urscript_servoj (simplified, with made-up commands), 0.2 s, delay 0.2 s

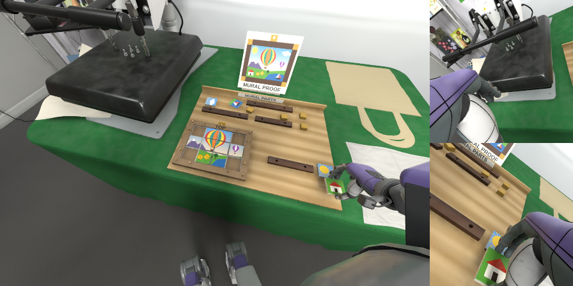R joints 68 117 -112 141 -21 -43 125, 194 -426 53, 0 1 -100, 87 -50 0, 47, tips 15 13 124, 24 75 126, 6 76 125, -10 41 57. L joints 108 66 -28 138 92 -115 62, 357 239 408, 0 0 -100, -100 0 0, 96, tips 15 12 123, 21 -106 124, 4 -106 125, -13 -107 122. Torso joints 420. Base. Head -16 57. Camera 157 -19 520, 53 -15 -84, -28 -96 0
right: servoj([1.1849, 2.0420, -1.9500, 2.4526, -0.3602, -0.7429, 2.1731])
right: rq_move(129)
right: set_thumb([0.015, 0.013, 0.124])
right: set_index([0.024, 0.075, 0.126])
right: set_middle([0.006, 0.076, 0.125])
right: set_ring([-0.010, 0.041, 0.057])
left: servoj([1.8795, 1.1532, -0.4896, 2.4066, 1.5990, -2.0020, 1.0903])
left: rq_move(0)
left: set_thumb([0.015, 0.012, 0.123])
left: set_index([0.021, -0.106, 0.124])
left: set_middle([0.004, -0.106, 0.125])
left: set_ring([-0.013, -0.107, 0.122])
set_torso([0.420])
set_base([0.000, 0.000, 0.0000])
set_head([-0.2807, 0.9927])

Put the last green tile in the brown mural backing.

right: servoj([1.1614, 1.8392, -1.6563, 2.4461, 0.0304, -0.9089, 1.9571])
right: rq_move(169)
right: set_thumb([0.017, 0.027, 0.123])
right: set_index([0.023, 0.065, 0.124])
right: set_middle([0.006, 0.074, 0.124])
right: set_ring([-0.010, 0.043, 0.056])
left: servoj([1.8781, 1.1541, -0.4895, 2.4060, 1.5983, -2.0008, 1.0891])
set_base([0.000, 0.000, -0.0001])
